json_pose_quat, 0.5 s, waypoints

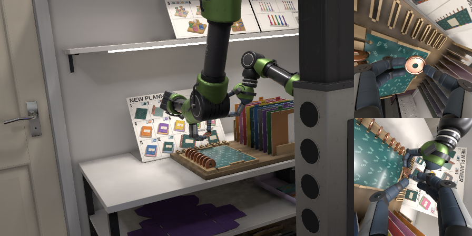R 524 -7 980, 47 61 -64, 58 33 75, 15, tips 0 -17 145, 12 16 147, -12 16 147. L 580 47 876, 1 -45 -89, 35 -84 42, 31, tips 0 27 129, 12 -21 130, -12 -21 130. Base. Camera -832 767 1295, 90 -38 -21, -40 -91 -8
{"right": {"position": [0.524, -0.007, 0.980], "rotation": [0.086, 0.398, 0.812, 0.418], "gripper": 0.015, "thumb": [0.000, -0.017, 0.145], "index": [0.012, 0.016, 0.147], "middle": [-0.012, 0.016, 0.147]}, "left": {"position": [0.580, 0.047, 0.876], "rotation": [0.226, 0.957, 0.176, -0.038], "gripper": 0.031, "thumb": [0.000, 0.027, 0.129], "index": [0.012, -0.021, 0.130], "middle": [-0.012, -0.021, 0.130]}, "base": [0.000, 0.000, 0.000]}

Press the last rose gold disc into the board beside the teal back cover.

{"right": {"position": [0.512, 0.000, 0.981], "rotation": [0.020, 0.569, 0.700, 0.431], "middle": [-0.012, 0.015, 0.146]}, "left": {"position": [0.564, 0.053, 0.887], "rotation": [0.292, 0.929, 0.222, -0.052], "gripper": 0.016, "thumb": [0.000, 0.024, 0.128], "index": [0.012, -0.019, 0.129], "middle": [-0.012, -0.019, 0.129]}}
